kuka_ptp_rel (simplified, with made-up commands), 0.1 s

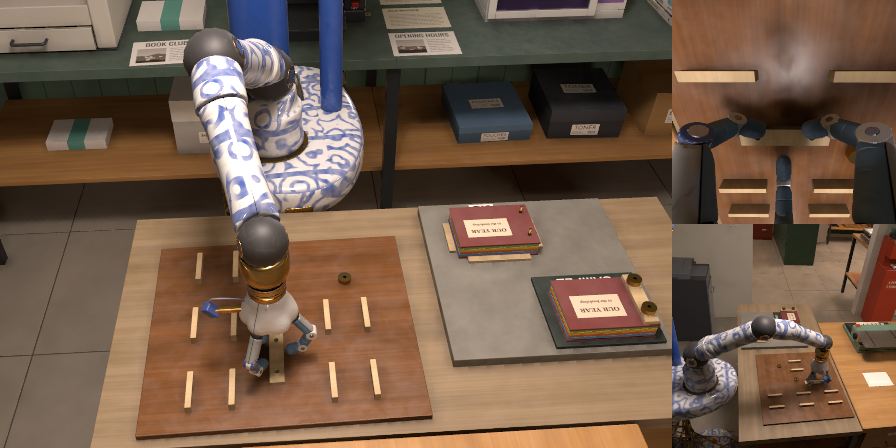R joints 24 51 31 77 -28 59 -134, 617 -53 28, 0 0 -100, -83 56 0, 44, tips 0 -30 133, 26 15 132, -26 15 132. Torso joints 573. Base. Camera 1400 -70 995, -74 12 -66, 16 99 0

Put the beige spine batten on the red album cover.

PTP_REL {A1 -0.07, A2 0.42, A3 -0.19, A4 0.17, A5 -0.19, A6 -0.58, A7 0.12}
GRIP(44.0)
